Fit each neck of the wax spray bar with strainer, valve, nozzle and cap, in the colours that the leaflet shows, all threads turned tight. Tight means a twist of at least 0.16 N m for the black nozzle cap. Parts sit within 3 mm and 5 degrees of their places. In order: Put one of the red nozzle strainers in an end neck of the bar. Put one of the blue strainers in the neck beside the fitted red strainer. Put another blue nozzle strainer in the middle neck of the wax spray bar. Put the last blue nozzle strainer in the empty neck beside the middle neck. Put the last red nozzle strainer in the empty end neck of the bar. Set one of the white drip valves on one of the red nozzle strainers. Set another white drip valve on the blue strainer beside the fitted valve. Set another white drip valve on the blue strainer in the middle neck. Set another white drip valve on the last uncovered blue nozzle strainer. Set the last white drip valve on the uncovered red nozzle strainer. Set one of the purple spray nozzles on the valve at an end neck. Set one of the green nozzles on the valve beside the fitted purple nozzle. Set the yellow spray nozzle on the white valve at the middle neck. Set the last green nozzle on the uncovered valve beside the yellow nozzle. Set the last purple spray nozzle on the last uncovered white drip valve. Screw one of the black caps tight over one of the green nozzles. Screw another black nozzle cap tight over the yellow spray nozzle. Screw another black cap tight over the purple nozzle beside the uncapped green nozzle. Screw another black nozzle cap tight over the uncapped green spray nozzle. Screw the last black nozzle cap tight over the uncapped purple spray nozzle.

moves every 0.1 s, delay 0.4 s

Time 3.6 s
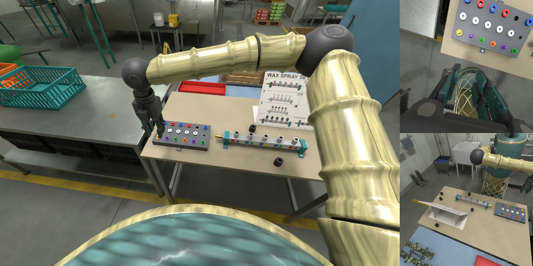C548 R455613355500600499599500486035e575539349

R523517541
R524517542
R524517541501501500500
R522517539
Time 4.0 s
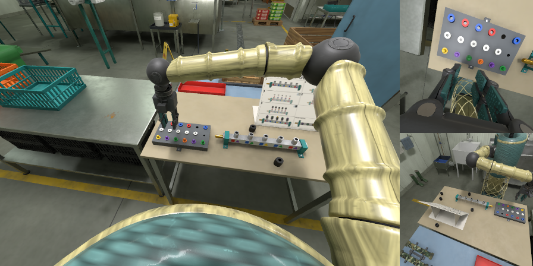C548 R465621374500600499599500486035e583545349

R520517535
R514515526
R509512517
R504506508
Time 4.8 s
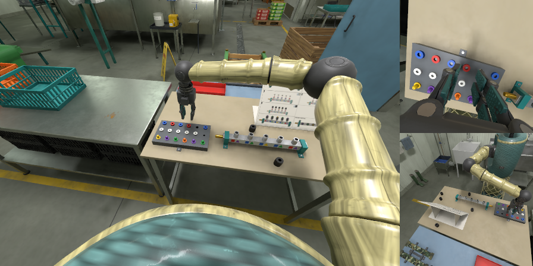C548 R480634401500600499599500486035e589555350

R499509499
R499518499e500513502
R500524499
R500526500
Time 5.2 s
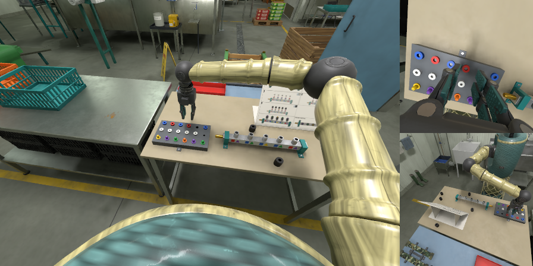C548 R480634401500600500599500486035e589555350

R500523499
R499519499
R499516500
R500513500
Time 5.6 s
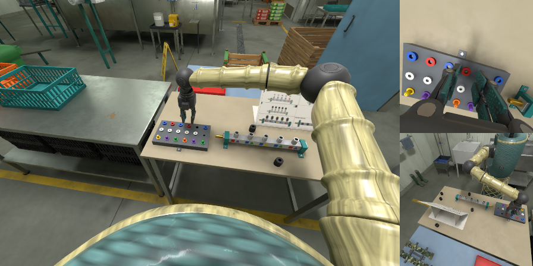C548 R480644401500600500599500486035e588561351

R500507500
hold
hold
R500500500500500500475
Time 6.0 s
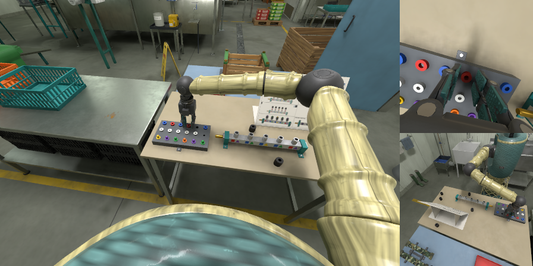C548 R480651400500600500599500486035e588565351

hold
hold
hold
hold
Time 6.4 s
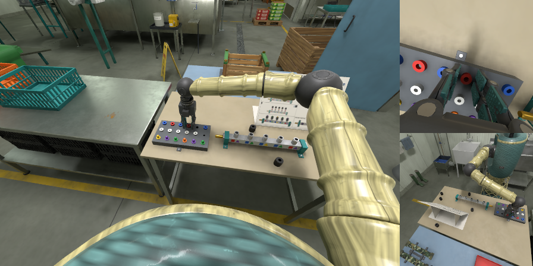C548 R480652400500600500599500486030e588565351

hold
R500494500
R500488500
R500482499
R502477499
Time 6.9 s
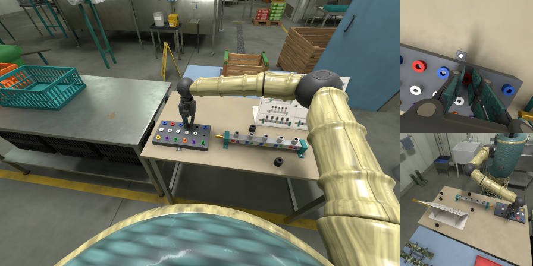C548 R480652401500600500599500486018e588565351

R518475495
R536477490
R546481488
R549486487e546494480
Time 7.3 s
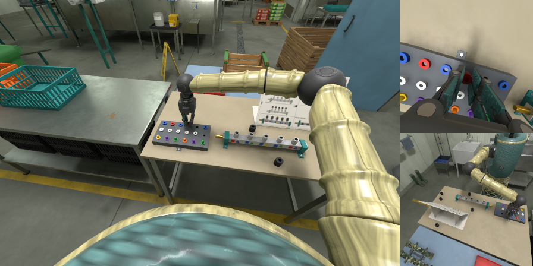C548 R481644400500600500599500486018e589561351

R549489487
R549490487
R549491487
R550492487
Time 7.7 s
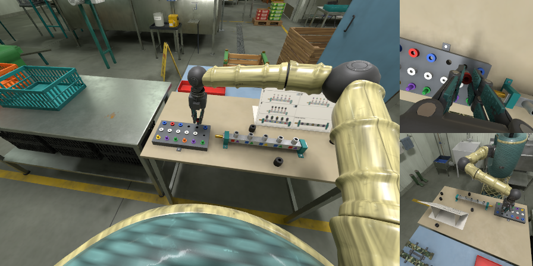C548 R499636396500600500599500486018e606555343

R550492487500500500500
R549493487e541501469
R550494487
R550494487
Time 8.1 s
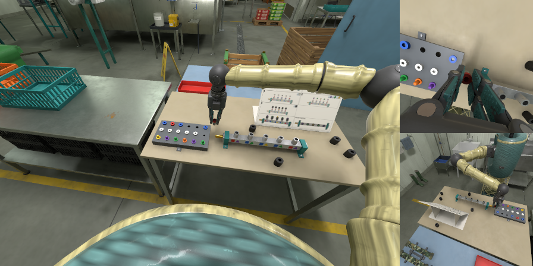C548 R521632391500600500599500486018e626553332

R549494487
R549494487
R549495487e531503464
R549495487e530506463
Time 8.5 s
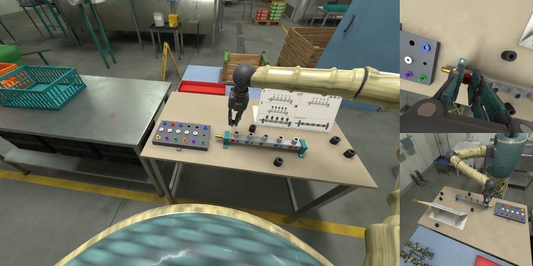C548 R543629385499600501599501486018e643553317

R549496487e528506462
R549496488e525506463
R549497487
R549497487
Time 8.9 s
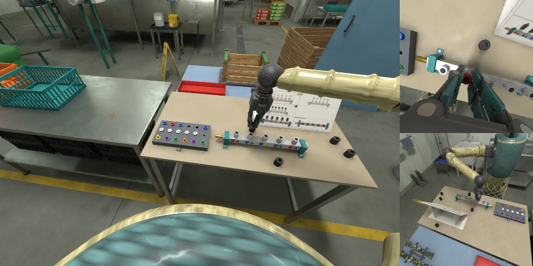C548 R566626379500600500599501486018e658554301

R549499487
R549500487
R547502488
R542503489
